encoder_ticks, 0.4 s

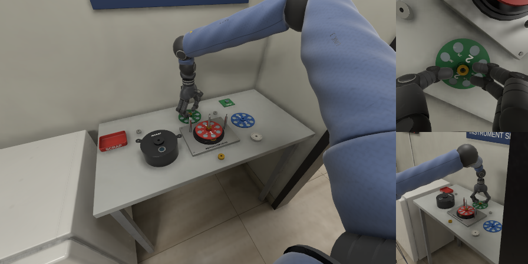R joints 113 22 -126 86 -65 22 24, 877 -152 26, 0 -1 -100, -62 78 0, 35, tips 0 -29 158, 15 29 161, -15 27 160. Torso joints 588. Base. Head -13 43. Camera 139 -24 569, 71 -17 -68, -23 -97 0
3329,2304,617,3029,1308,2298,2316,35,0,-29,158,15,29,161,-15,27,160,588,0,0,2048,1895,2532

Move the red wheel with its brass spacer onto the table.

3407,2348,637,3114,1264,2326,2337,35,0,-30,159,15,29,160,-15,28,160,588,0,0,2048,1895,2532
